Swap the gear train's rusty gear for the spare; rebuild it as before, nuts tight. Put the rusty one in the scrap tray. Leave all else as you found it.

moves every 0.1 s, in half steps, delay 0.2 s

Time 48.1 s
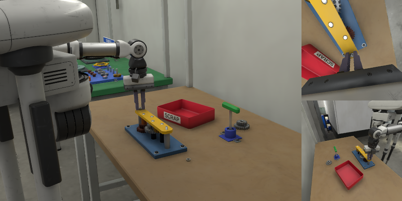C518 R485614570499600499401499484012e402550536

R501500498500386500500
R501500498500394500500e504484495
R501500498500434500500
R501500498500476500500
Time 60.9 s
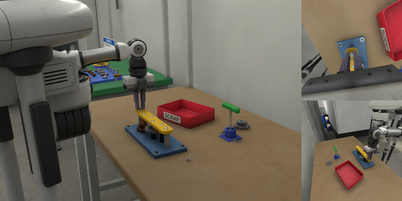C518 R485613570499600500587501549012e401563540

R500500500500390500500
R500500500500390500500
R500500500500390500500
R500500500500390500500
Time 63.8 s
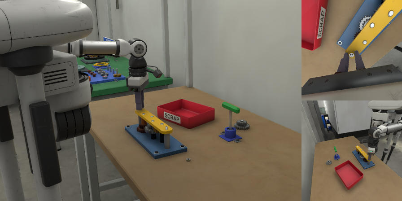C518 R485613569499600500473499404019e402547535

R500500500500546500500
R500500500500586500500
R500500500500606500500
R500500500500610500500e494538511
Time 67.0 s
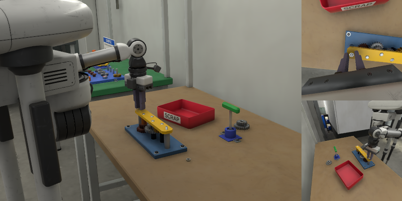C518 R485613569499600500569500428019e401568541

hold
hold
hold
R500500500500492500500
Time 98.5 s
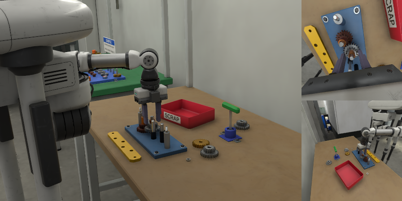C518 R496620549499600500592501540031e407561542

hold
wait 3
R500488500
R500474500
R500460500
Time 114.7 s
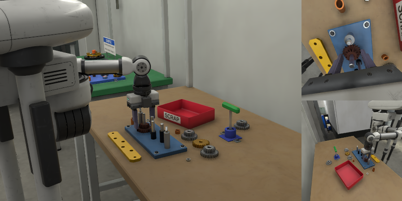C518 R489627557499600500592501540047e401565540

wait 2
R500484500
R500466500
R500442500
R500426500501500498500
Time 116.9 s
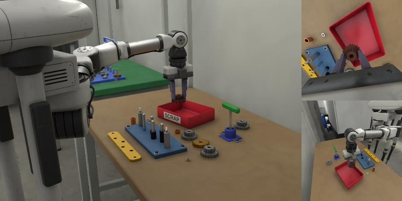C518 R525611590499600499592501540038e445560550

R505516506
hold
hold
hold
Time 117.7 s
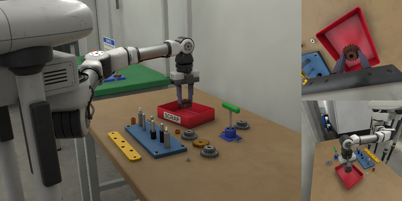C518 R530618594499600499592501540038e452564550

R500542500
R498530499
R498520499
R500514500500500500521
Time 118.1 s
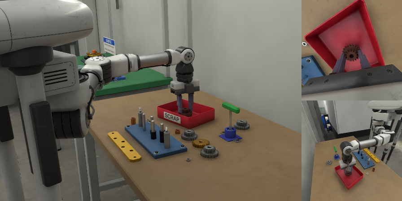C518 R530628594499600499592501540038e452569551

R500506500
R500502500
hold
hold
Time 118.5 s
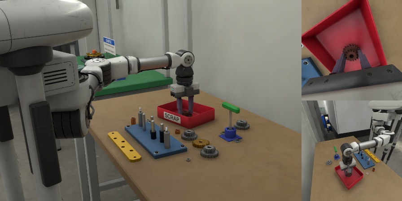C518 R530630594499600499592501540038e452570551

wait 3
R500488500
R500474500
R500456500
R504446498
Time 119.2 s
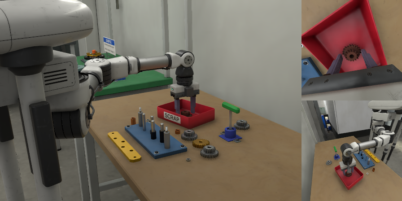C518 R530630594499600499592501540059e452570551

R521440486
R545442471
R568450457
R584458446
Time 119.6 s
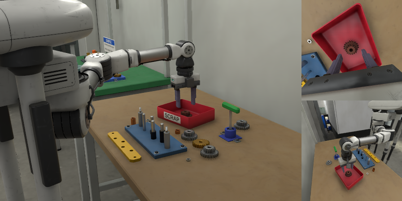C518 R532619593499600499592501540059e453565550

R592462442
R592462442
R592462442
R591466441
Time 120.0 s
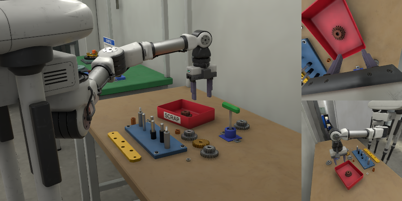C518 R549609583499600499592501540059e467560547

R589474443
R584490446
R567526458
R550564471
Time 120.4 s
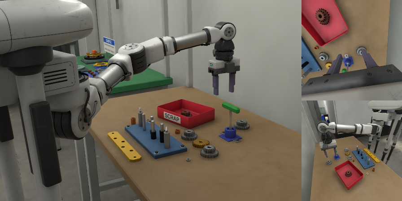C518 R568602571499600500591501540059e486557539

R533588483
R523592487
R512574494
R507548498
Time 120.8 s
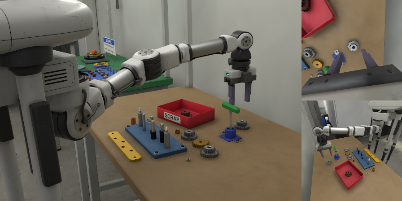C518 R580613564498600500591501540059e496563533

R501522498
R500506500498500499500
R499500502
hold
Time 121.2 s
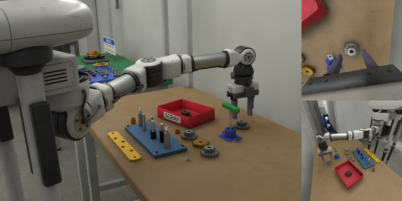C518 R581624563499600500592501540059e497569534

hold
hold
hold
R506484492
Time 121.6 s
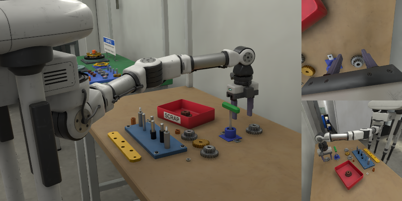C518 R581624563499600499592501540059e496569534

R513472480
R530476455500504500500
R543496437500506500500
R539516446500506500500
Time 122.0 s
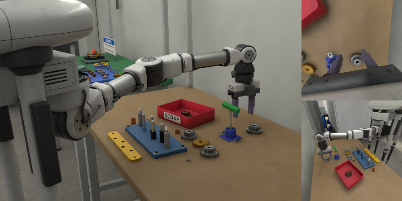C518 R583621561499600499592501540059e497567533

R522528471
R507520490
hold
hold
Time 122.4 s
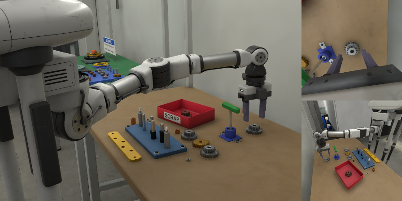C518 R590623552499600499593501537059e503568529

R499516502500502500500
R499530502500506500500
R499534502
R500526500
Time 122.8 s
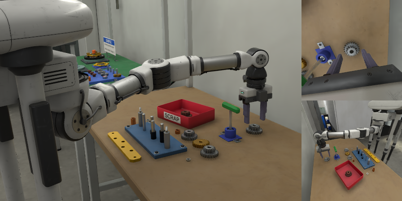C518 R590625551499600499593501536059e503569529

R500516500
hold
hold
R500500500500500500468
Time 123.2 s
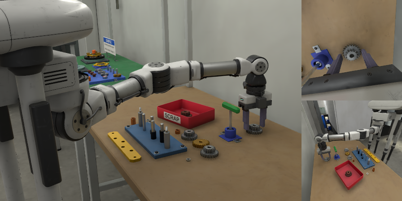C518 R590631551499600499594501534059e503572530

hold
hold
hold
hold
hold
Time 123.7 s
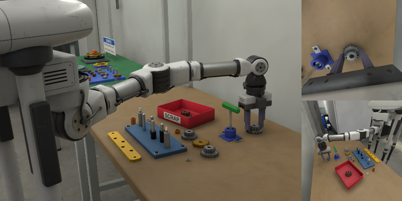C518 R590631551499600499594501534040e503572530

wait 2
R500478500
R499454502
R497426500
R490406500
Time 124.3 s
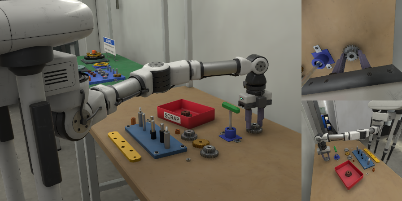C518 R590630551499600499594501534038e503572530

R484394501
R476394502
R462408501
R446426501
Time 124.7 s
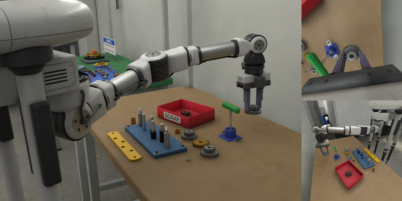C518 R587609552499600499594501535038e502563529

R422456506
R404482507500500500500
R391498507
R388500508
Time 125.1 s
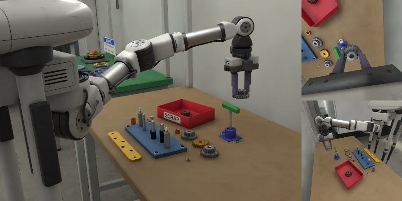C518 R574597552499600500594501535038e490554535

R388500508
R391500507
R391504507
R390508509
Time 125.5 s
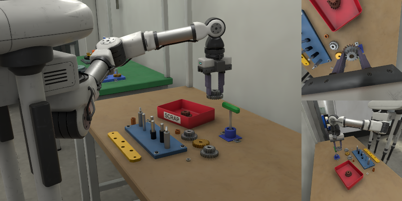C518 R551597554500600500594500535038e465552545

R391512507500500500500
R391514507
R391514507
R390516506499500502500
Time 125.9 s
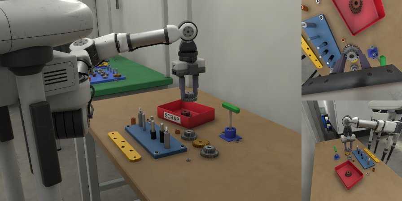C518 R528598555500600500594500535038e442553548

R390514506
R391514507
R398518508
R411520507
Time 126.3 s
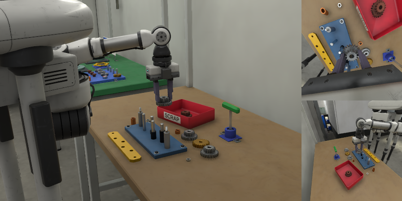C518 R505602556500600500594500534038e419555545

R441524505
R470526502
R490518500
R497506500502500501500
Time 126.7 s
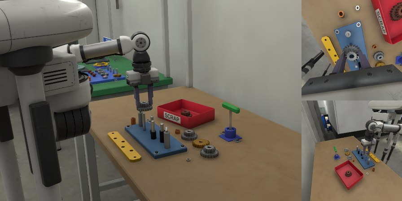C518 R489606557500600499594500534038e402560540

R500498500
hold
hold
R500500500
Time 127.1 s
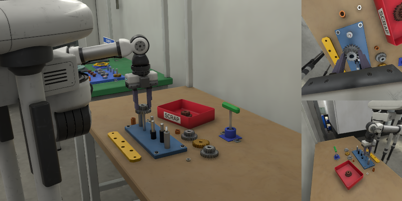C518 R489608557499600500594501534038e401561539

R500504500
R500510500
R500516500
R500528500
R500540500
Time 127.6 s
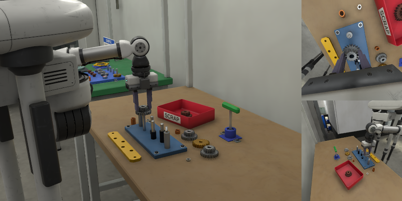C518 R489610557499600500594501534038e401561539

R500548500
R500550500
R500540500
R500530500
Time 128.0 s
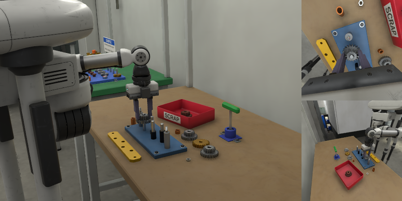C518 R489619557499600500594501534038e401565540

R500522500
R500518500
R500510500
hold
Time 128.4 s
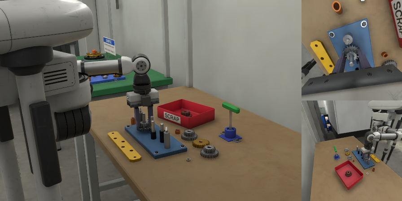C518 R489625557499600500594501534038e400569540

hold
R500500500
hold
hold
R500502500500500500521
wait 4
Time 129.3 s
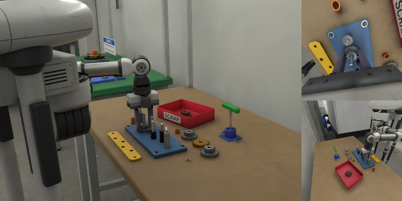C518 R489627557499600500594501534041e400570541

R500500500
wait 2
R500478500
R500452500
R500430500
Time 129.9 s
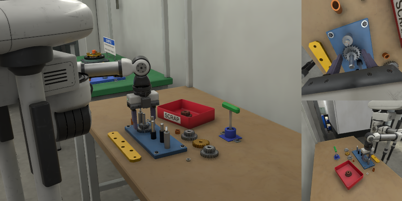C518 R489627557499600500594501534059e400570541

R498422503500500500497
R491434521
R480456545500498500491
R468478574500496500500
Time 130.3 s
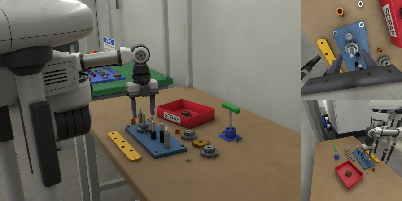C518 R489614557499600500594501534059e401563540

R460494595500494500486
R457510598500494500500
R462522589500496500496
R477548560500496500500
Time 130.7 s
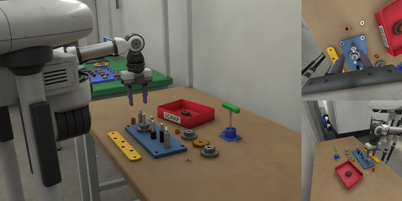C518 R482608571499600500593501537045e400562539

R490572530502496501500
R497570510
R500548503
R500524500
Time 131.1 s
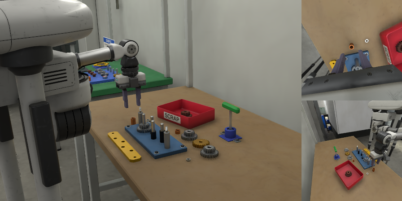C518 R477618585499600499592501540041e400567540

hold
hold
hold
R500512500
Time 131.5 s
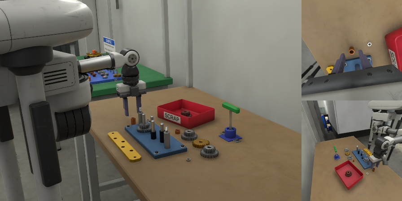C518 R477624585499600500592501540041e399570540

R499526502
R499534502
R500532500
R501530498500498500500
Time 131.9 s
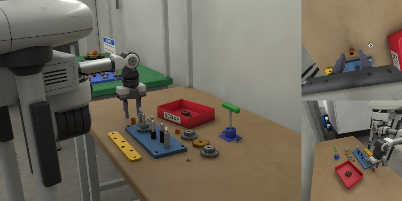C518 R476628585499600500592501540041e399572540

R500524500
R500514500
hold
hold
